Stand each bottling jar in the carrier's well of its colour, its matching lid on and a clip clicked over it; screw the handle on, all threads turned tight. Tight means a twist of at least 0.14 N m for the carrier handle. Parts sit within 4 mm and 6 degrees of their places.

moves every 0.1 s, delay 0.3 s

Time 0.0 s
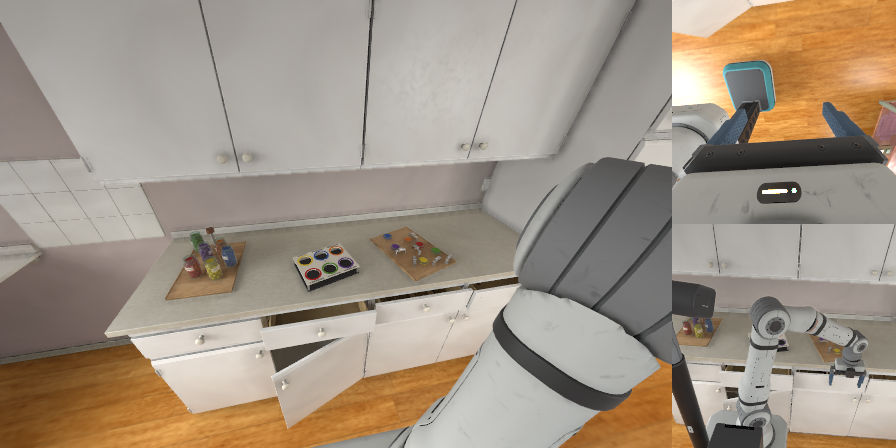C532 R614625324500600501599500516110e546524276 E491532

hold
B500500502
B501500508
B502500516
B503500528
B503500539
R499500500 B504500549
B506500558
R499500501 B507500567
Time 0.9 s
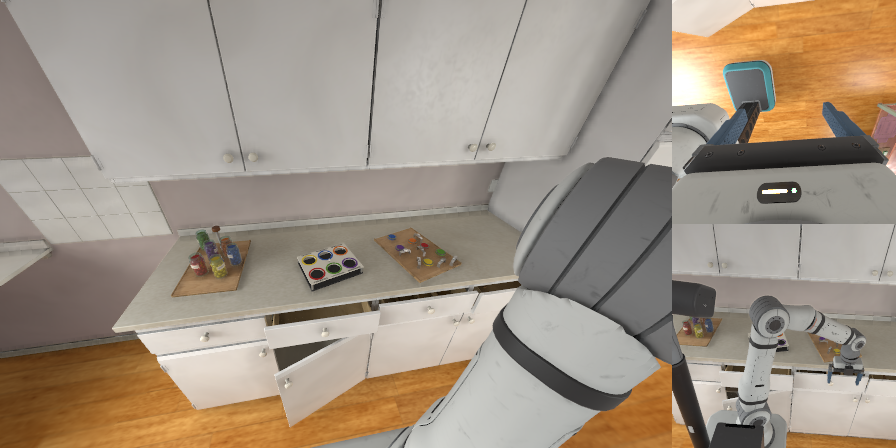C532 R614625324500600501599500516110e547524275 E491532

B507500577
B507500586
R500500500 B508501592
B508500599
R500500501 B508500606
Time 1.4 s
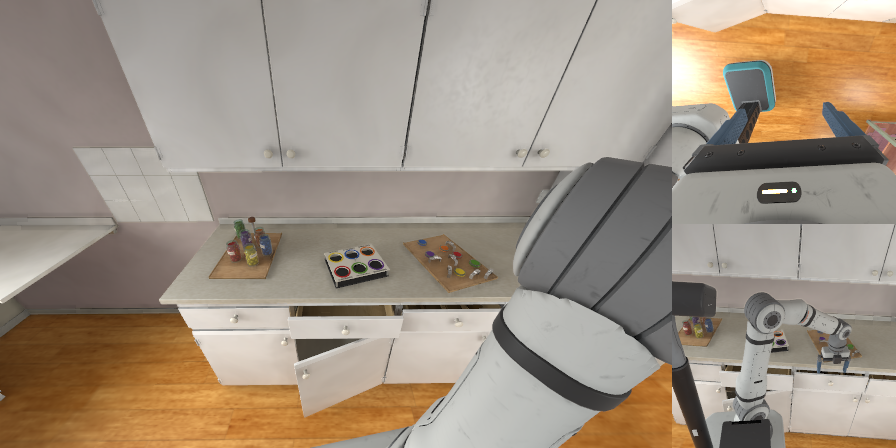C532 R614625325500600501599500516110e546524276 E491532

B510501611
R499500501500499500500 B511502614
B509500615
B508500618
R503500497 B513505611
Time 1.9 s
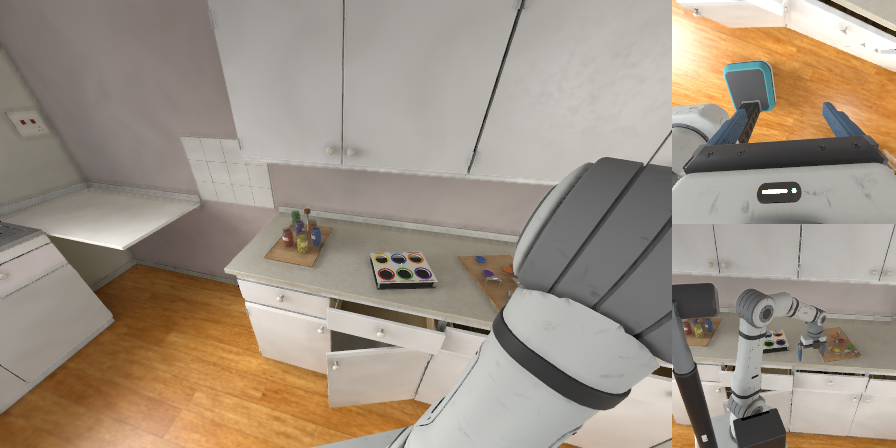C532 R614625325500600501599499517110e547524275 E491532

B512504608
B508498602
B509503599
R498500501 B510506592
B507501588
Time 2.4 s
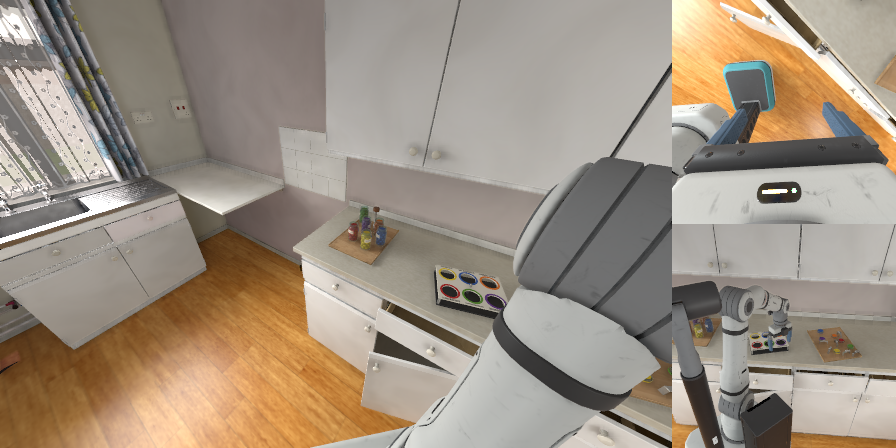C532 R613625325500600501599500517110e545524276 E491532

B507502589
B510507577
B508504570
B506501564
R509501495 B506505558
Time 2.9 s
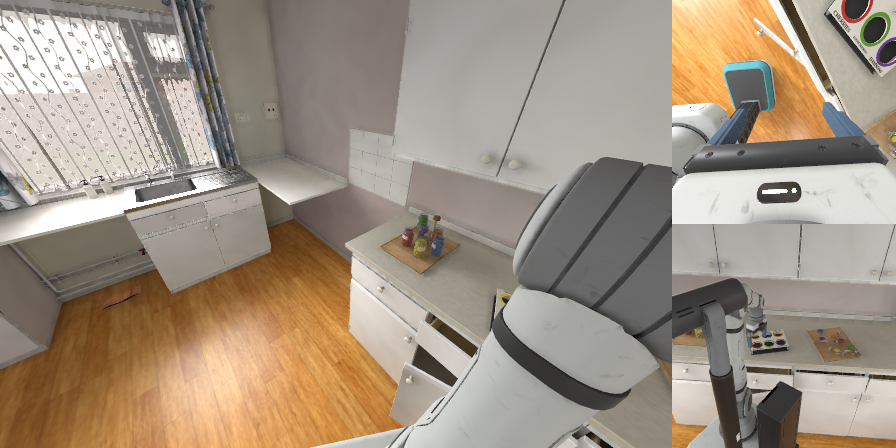C532 R614624324501600500599499517110e549524274 E491532

B505506551
R495499502 B502504544
B501504538
R502501498500501500500 B501506529
B500505522
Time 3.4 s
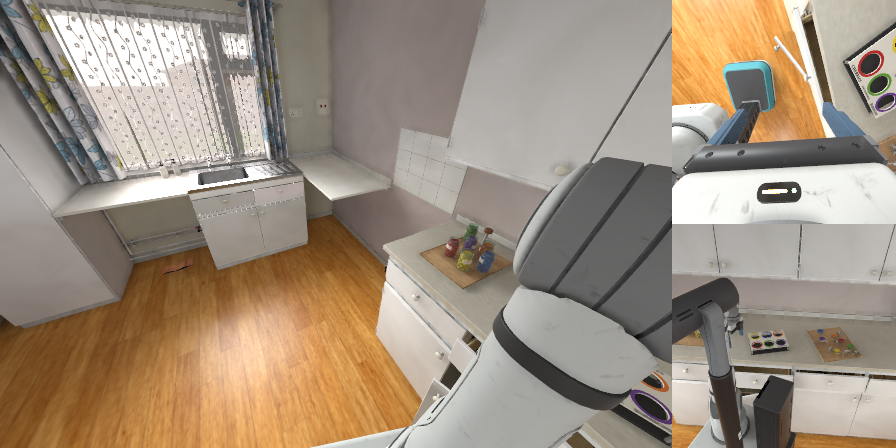C532 R614625324501600501599499517110e547524275 E491532

hold
R504500497
hold
hold
hold
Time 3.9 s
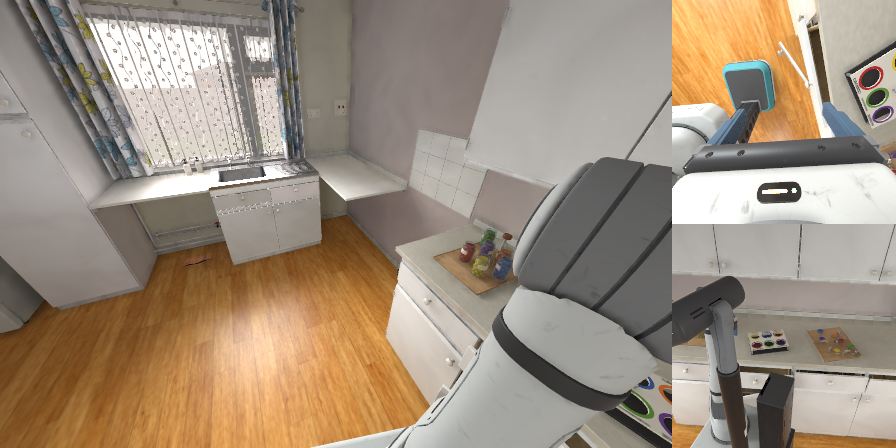C532 R614625324501600501599499516110e546524276 E491532

hold
hold
hold
hold
hold
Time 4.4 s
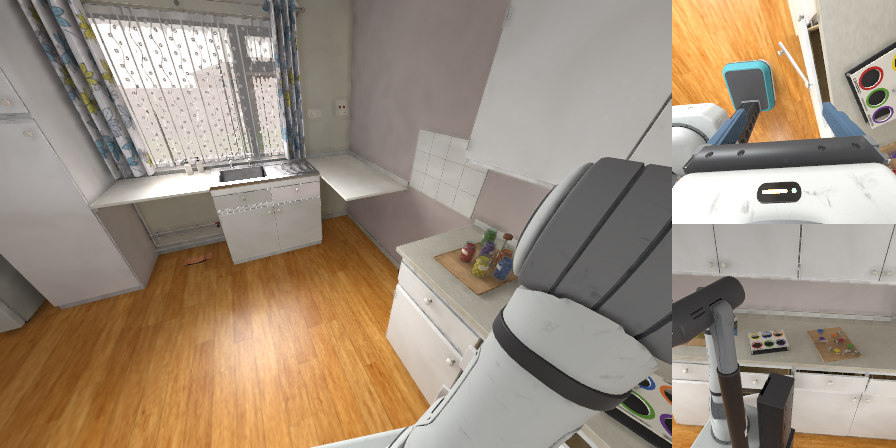C532 R614625324501600501599499516110e546524276 E491532

B500500500
B503500499
B508500497
B514500494
B519500490
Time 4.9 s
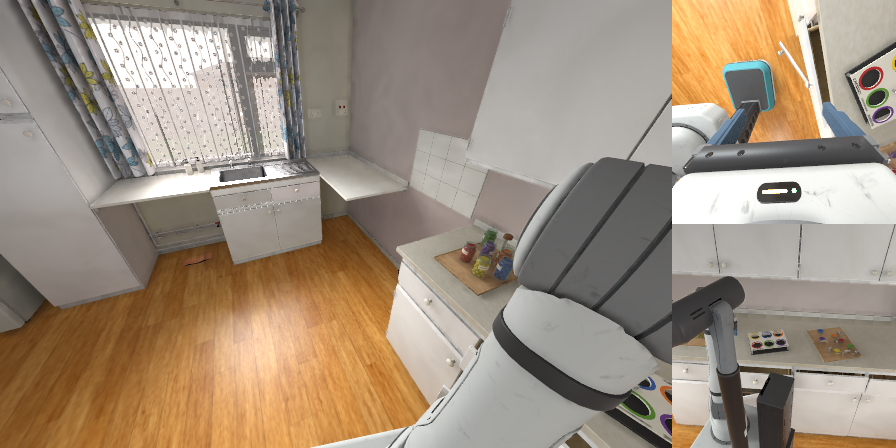C532 R614625324501600501599499516110e546524276 E491532

B525499486
B530499481
B535498475
B539498471
B544498469
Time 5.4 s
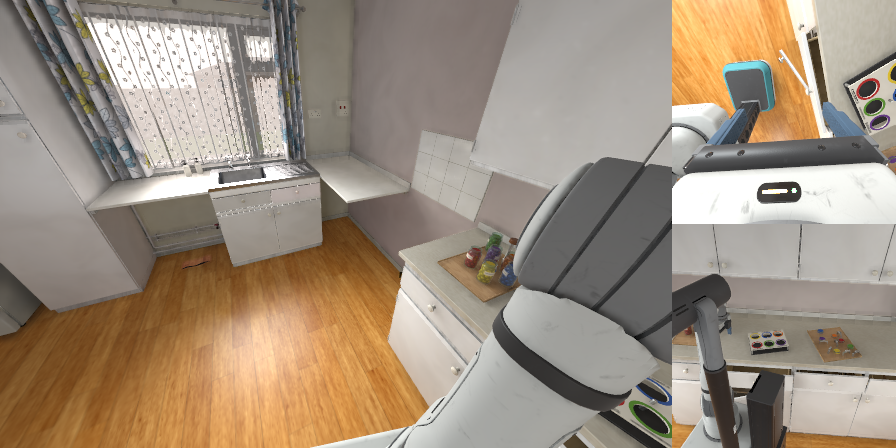C532 R614625324501600501599499516110e546524276 E491532

B547497467
B550496465
R501500500 B552496465
B553496467
B554495469
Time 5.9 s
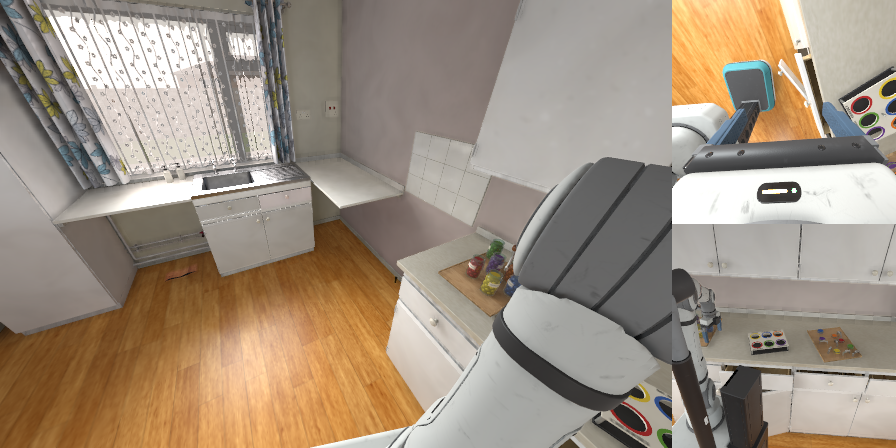C532 R614625324501600501599499516110e546524273 E491532

B555495470
B555495473
B553495476
B550495479
B548495484
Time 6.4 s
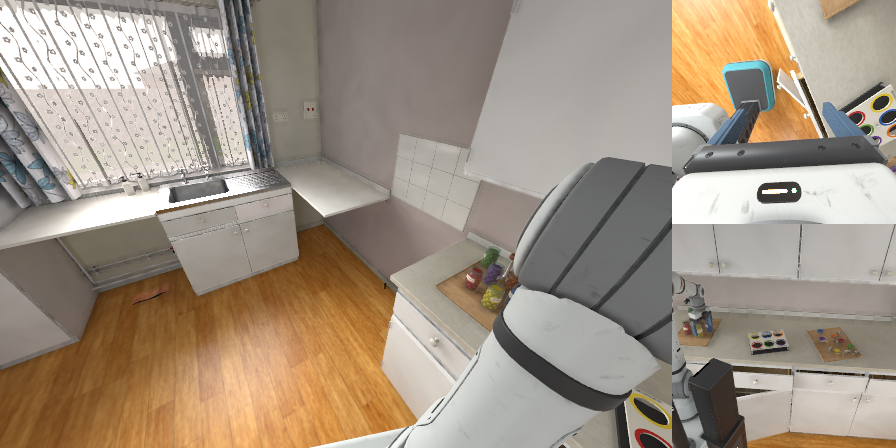C532 R614625324501600500599499516110e546524275 E491532

R500500501 B546495488
R499500501 B542495491
B538495494
B534495497
B530495501
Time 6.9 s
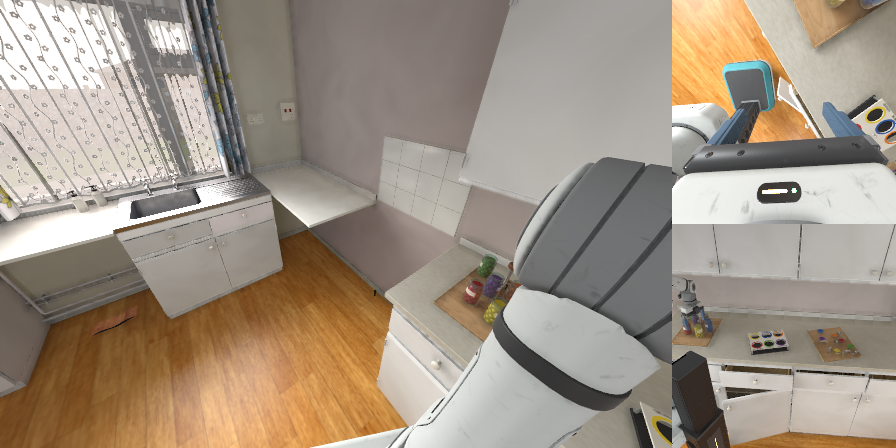C532 R614625324501600500599499516110e546524275 E491532

B525495503
R500500499 B520495505
B515495505
B509495505
hold
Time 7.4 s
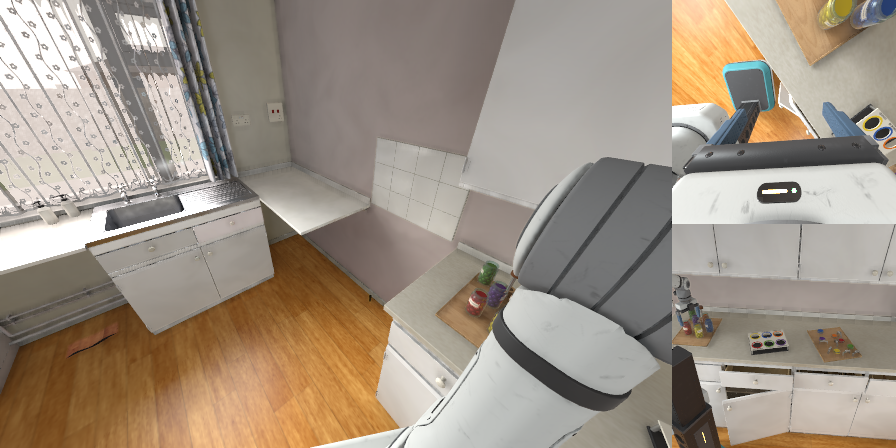C532 R614625324501600500599499516110e546524275 E491532

hold
hold
hold
hold
B500500500 E495501
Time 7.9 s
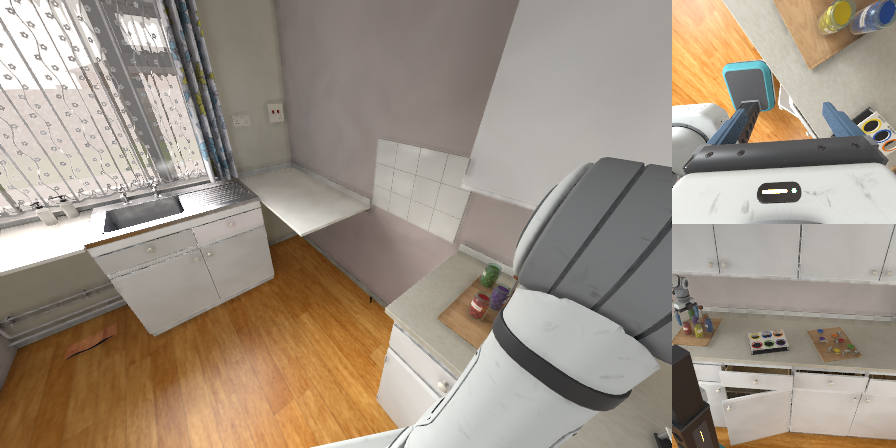C532 R614625324501600501599499516110e546524276 E491532

E477503
E448506
E416509
E387513
E364516
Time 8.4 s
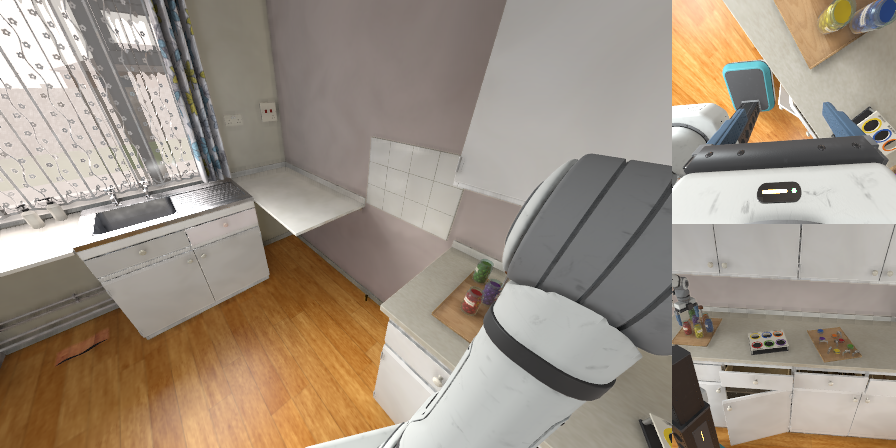C533 R601624338500600501596499529110e540524281 E484533

E350517
E346518
E353517
E369515
E394512
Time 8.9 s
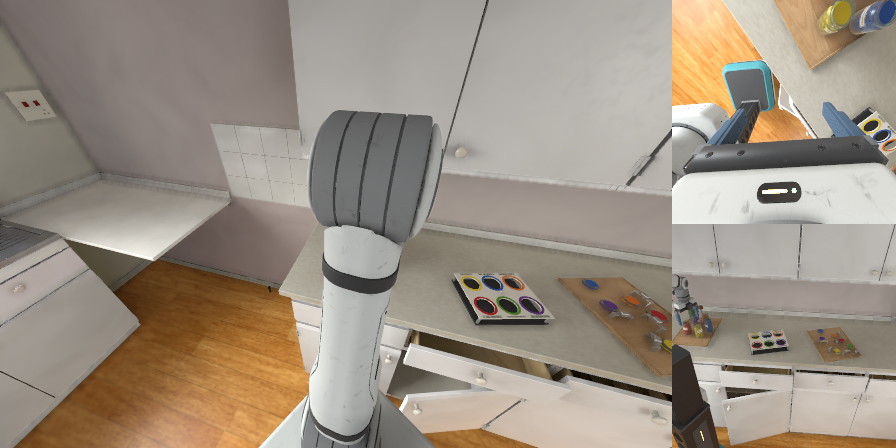C538 R498622377500600501550499586110e492522293 E441538

E426508
hold
hold
hold
hold
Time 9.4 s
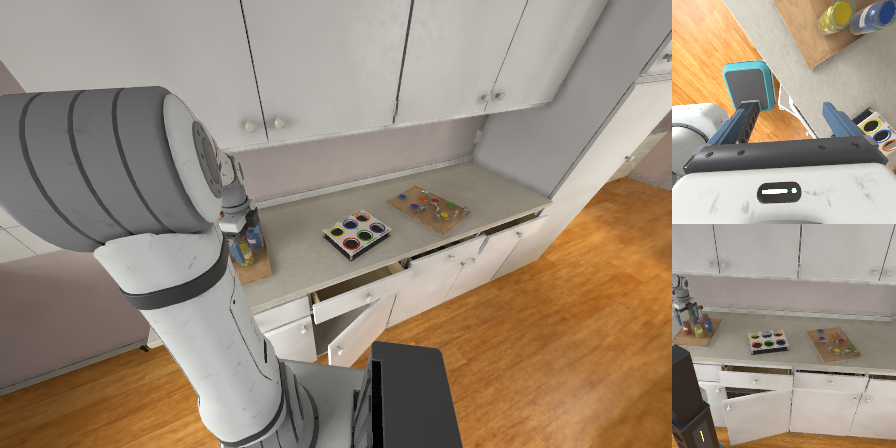C541 R432621360500600501507499600110e463521283 E414541

hold
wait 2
R498501502500503500500
R496503504499506500500
R494506507499511500500
R491509509500516500500
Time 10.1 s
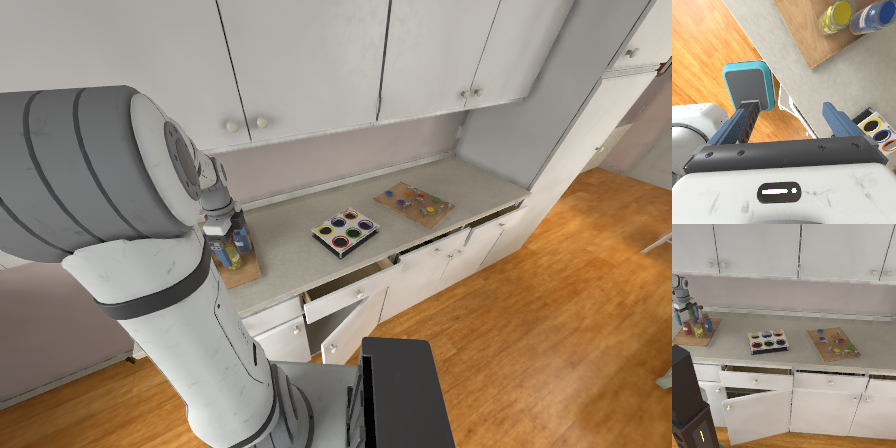C541 R428621359500600501508500600110e462521283 E413541

R490510510500518500500
R489509511500518500500
R489509512500518500500
R490510512501519500500
R490510512501519500500
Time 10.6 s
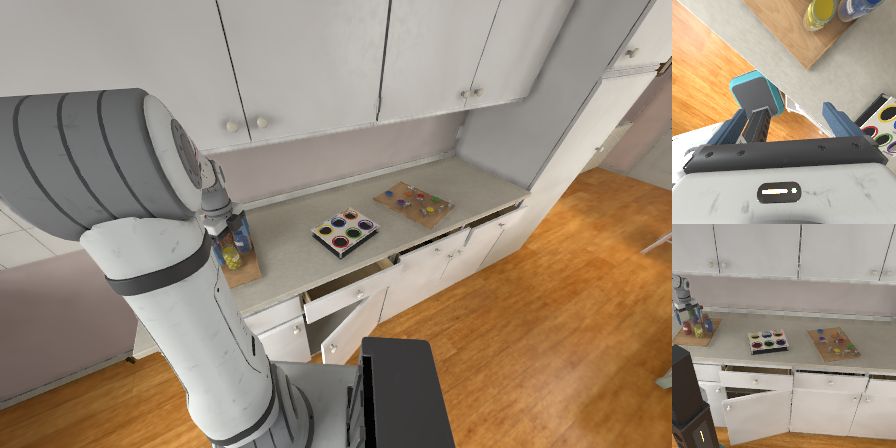C541 R424626364500600500534500594110e458522290 E413541

R490510511500519500462
R489510511500518500500
R489509511500518500500
R489509511500519500500
R490510512500519500500
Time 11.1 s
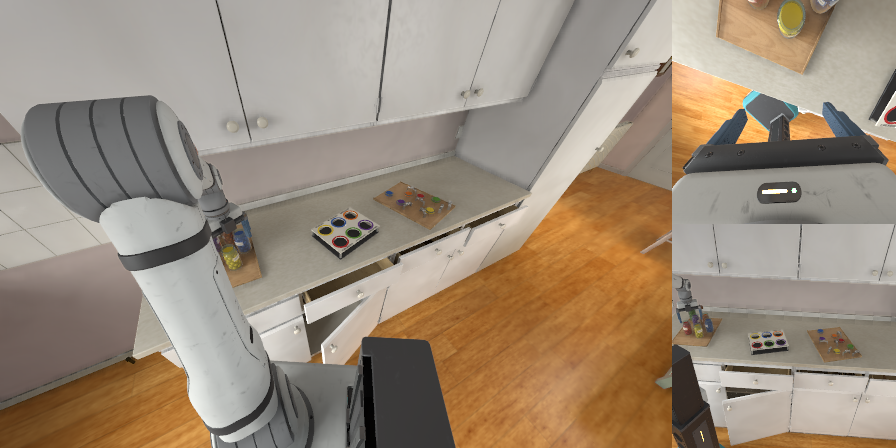C541 R418631370500600500565500576102e454525298 E413541

R490510512500518500500
R490509511501518500500
R490510511501519500500
R490510511500519500500
R489510511500518500500
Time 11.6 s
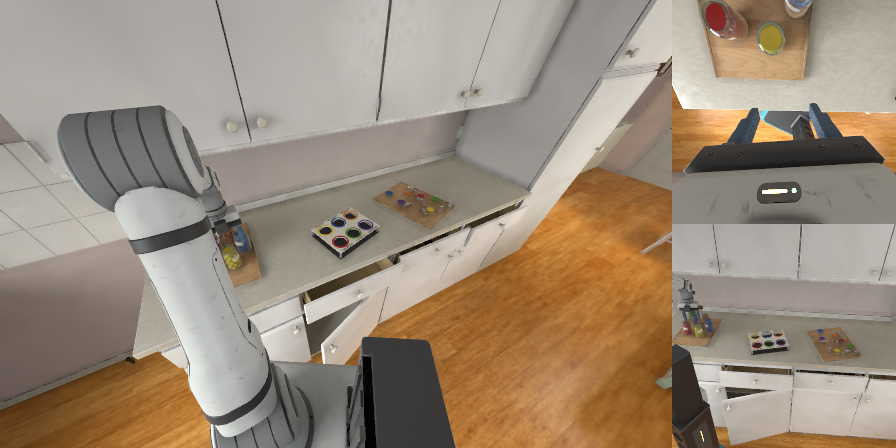C541 R413637376500600500587500549072e449529306 E413541

R489510511500518500500
R490510511501518500500
R490510511501519500500
R490510512500519500500
R490511511500518500500
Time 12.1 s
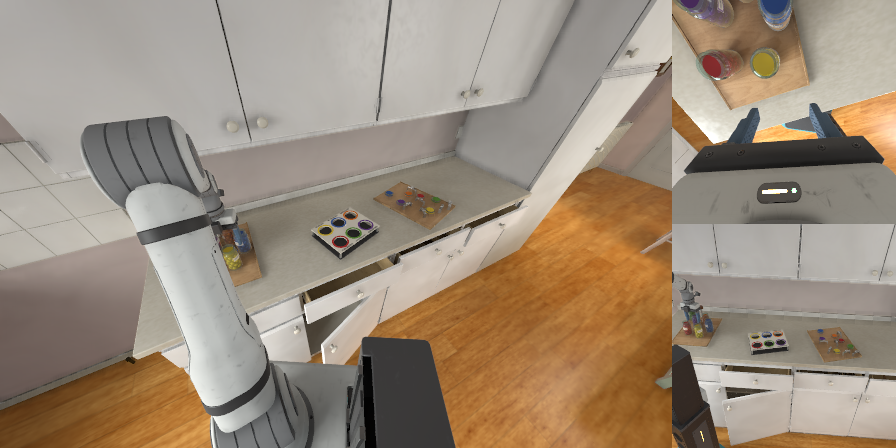C541 R407642382500600500599500515072e444534313 E413541

R490511511500518500500
R491510511500519501500
R491511511501519501500
R491512510501518500500
R491511509500517500500
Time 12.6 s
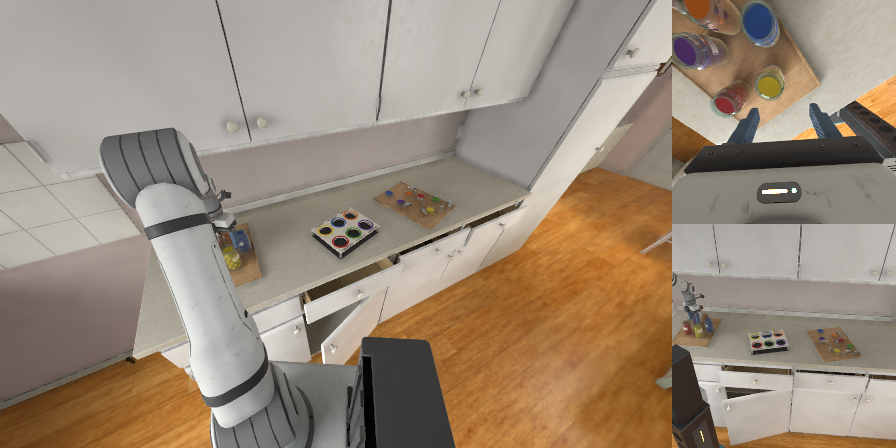C541 R401649389500600500597500476072e440540320 E413541

R492509508500515500500
R495507506500511500500
R497504504500506500500
R498502501500503500500
R499500500
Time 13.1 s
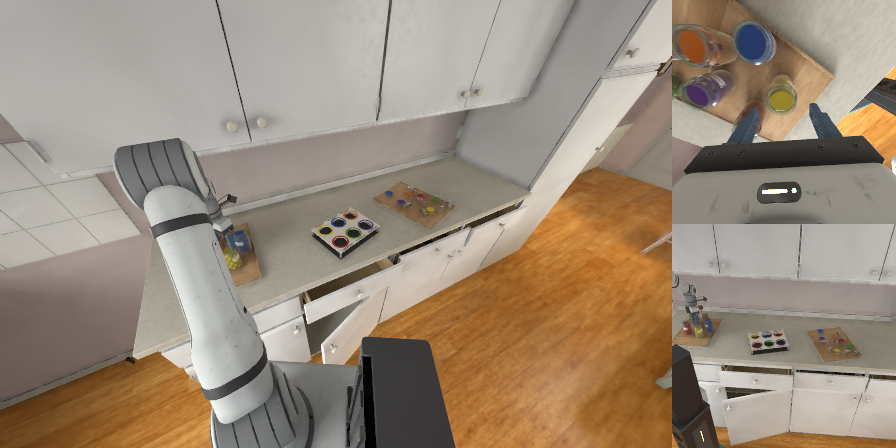C541 R397654393500600500587500451072e436545325 E413541

hold
hold
R501508500
R501518500
R500528501
R500532501
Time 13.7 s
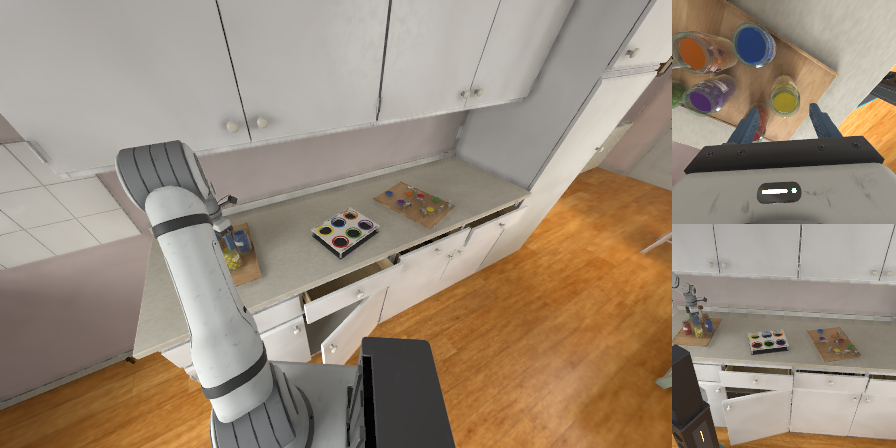C541 R397655394500600500586500449072e435546326 E413541

R501528500
R501519500
R500508500
R500502500
hold
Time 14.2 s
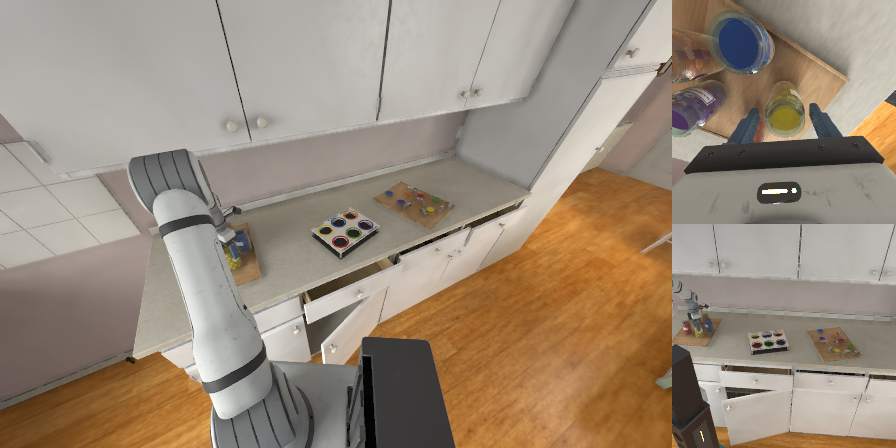C541 R397669394500600500586500449072e433552331 E413541

R500500500500500500475
hold
hold
hold
hold
hold
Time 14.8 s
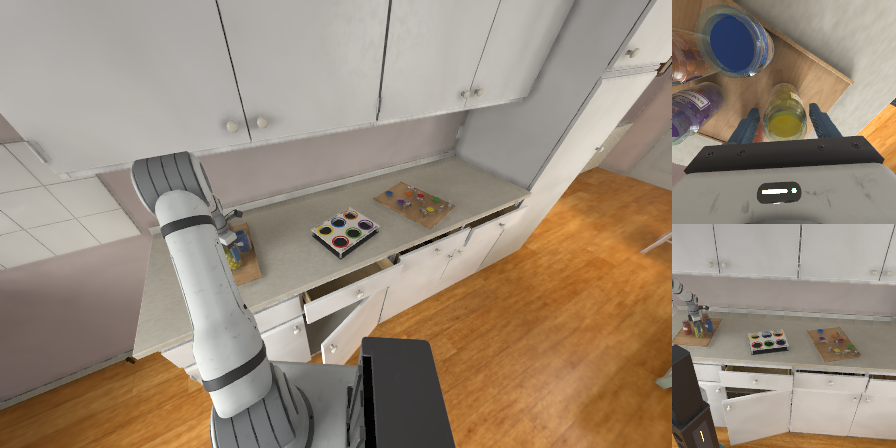C541 R397670394500600500586500449058e433552332 E413541

hold
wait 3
R500491500
R502482500
R511472498500497500500
R523466497500495500500
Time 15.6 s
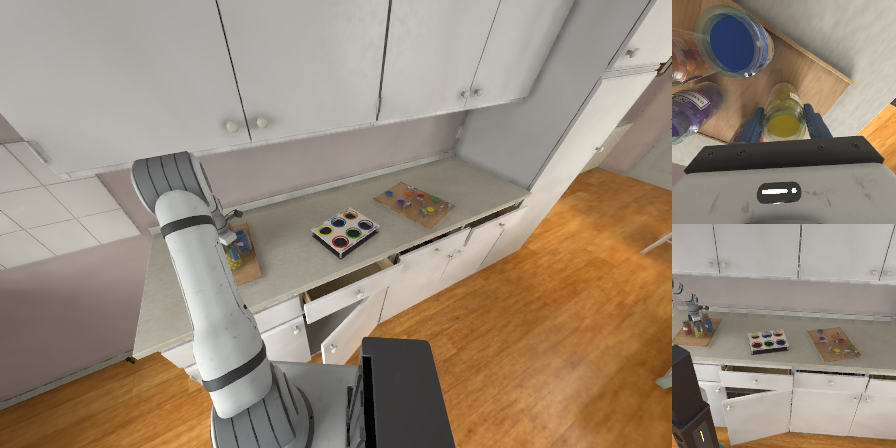C541 R397669394500600500586500449056e433552331 E413541

R537469499500494500500
R547477503500494500500
R550484511500494500500
R550488518500494500500
R549492523500494500500
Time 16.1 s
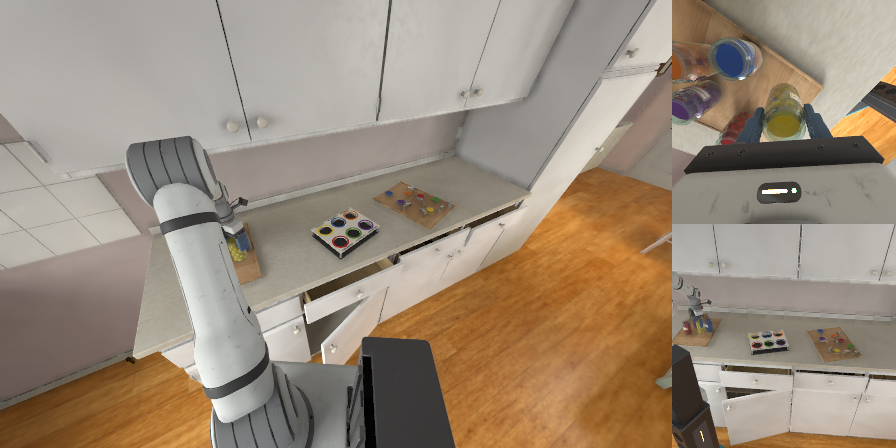C541 R414654395500600500591500458056e443542325 E413541

R549495526500494500500
R548496527500494500500
R547496528500494499500
R546495529500494499500
R546496529500494500500
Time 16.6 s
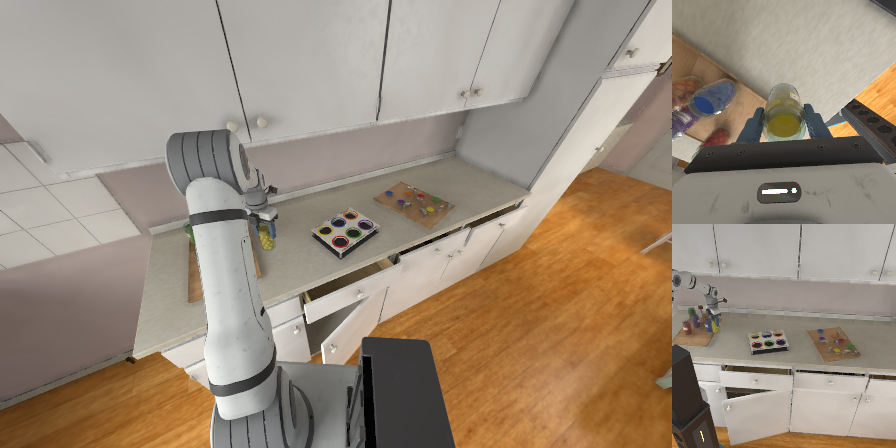C541 R438651406499600500595501468056e456542330 E413541

R546496529500494500500
R546497529500494500500
R546497530501494500500
R546497530501494500500
R543497528500494500500
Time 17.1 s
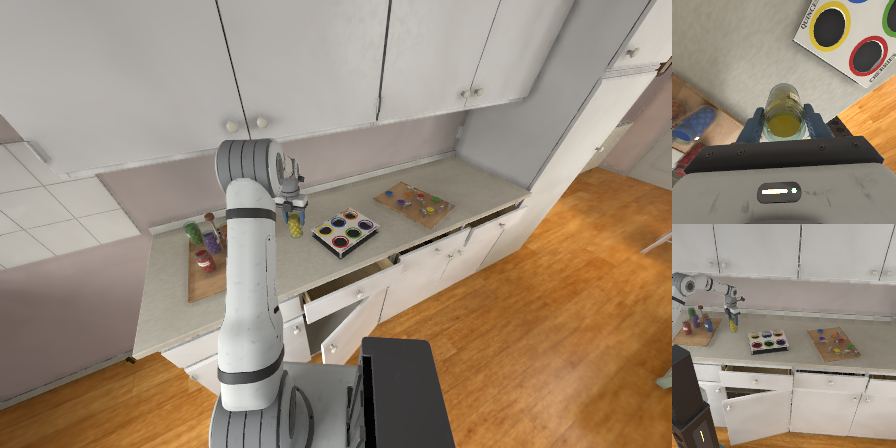C541 R464649423500600499598500479056e467550339 E413541

R537497524500495499500
R526498518500497499500
R516498511501498500500
R507498505
hold
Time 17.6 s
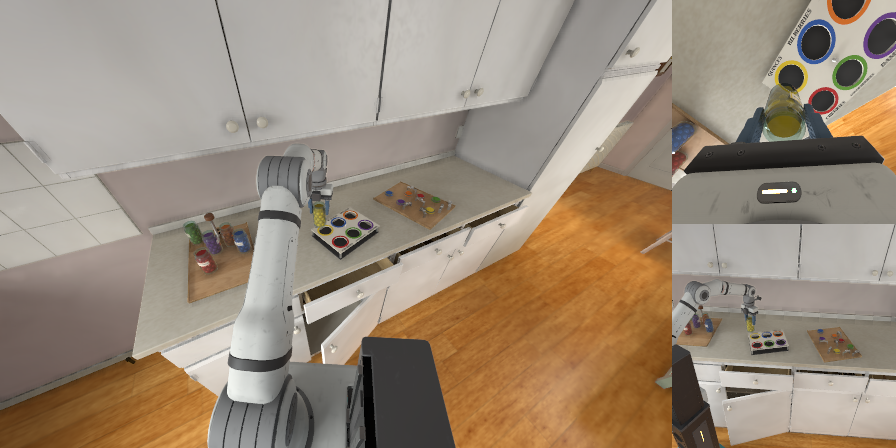C541 R485648437500600499599500489056e477562348 E413541

hold
hold
R502503503
R503510506
R503522505
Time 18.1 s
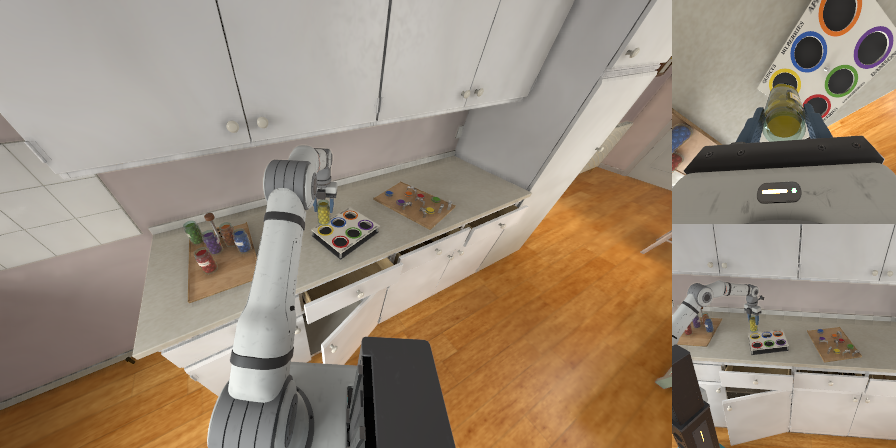C541 R487648438500600500599500490056e478563349 E413541

R501530502
R500528500
R499524499
R499521499
R500520500
